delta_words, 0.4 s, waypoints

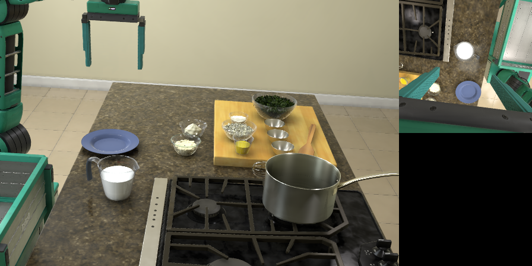R -202 457 1403, 1 100 1, -100 1 2, 128. Camera 849, 3 42 91, 100 -6 0

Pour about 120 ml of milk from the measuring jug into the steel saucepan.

R right 65 down 77 near 9 tipnear 1 tipleft 1
